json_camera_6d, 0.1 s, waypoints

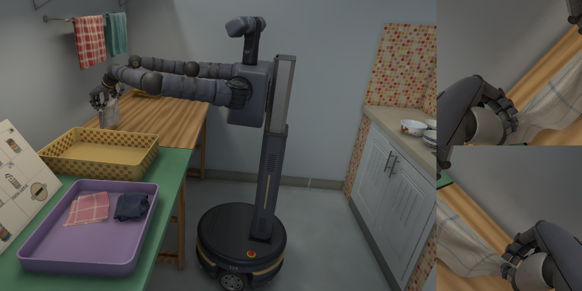R -559 -269 1699, -6 90 43, -99 -1 -12, 0, tips 16 45 121, 20 60 124, 4 60 124, -13 57 122, -27 58 109. L -579 -191 1532, -6 90 43, 95 18 -25, 0, tips 16 -46 122, 21 -60 126, 4 -59 125, -12 -54 122, -28 -56 109. Base. Camera 679, 5 -90 -43
{"right": {"position": [-0.559, -0.269, 1.699], "rotation": [0.106, 0.434, -0.895, -0.992, -0.010, -0.122], "gripper": 0.000, "thumb": [0.016, 0.045, 0.121], "index": [0.020, 0.060, 0.124], "middle": [0.004, 0.060, 0.124], "ring": [-0.013, 0.057, 0.122], "little": [-0.027, 0.058, 0.109]}, "left": {"position": [-0.579, -0.191, 1.532], "rotation": [0.308, -0.396, 0.865, 0.949, 0.184, -0.254], "gripper": 0.000, "thumb": [0.016, -0.046, 0.122], "index": [0.021, -0.060, 0.126], "middle": [0.004, -0.059, 0.125], "ring": [-0.012, -0.054, 0.122], "little": [-0.028, -0.056, 0.109]}, "base": [0.000, 0.000, 0.000]}

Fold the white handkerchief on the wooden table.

{"right": {"position": [-0.559, -0.268, 1.700], "rotation": [0.089, 0.434, -0.896, -0.994, -0.016, -0.106], "gripper": 0.001, "thumb": [0.017, 0.052, 0.118], "index": [0.020, 0.053, 0.122], "middle": [0.004, 0.058, 0.123], "ring": [-0.013, 0.057, 0.122], "little": [-0.028, 0.059, 0.109]}, "left": {"position": [-0.579, -0.190, 1.532], "rotation": [0.313, -0.395, 0.864, 0.948, 0.187, -0.258], "gripper": 0.000, "thumb": [0.017, -0.054, 0.119], "index": [0.021, -0.052, 0.123], "middle": [0.004, -0.055, 0.123], "ring": [-0.012, -0.054, 0.122], "little": [-0.028, -0.056, 0.109]}, "base": [0.000, 0.000, -0.001]}
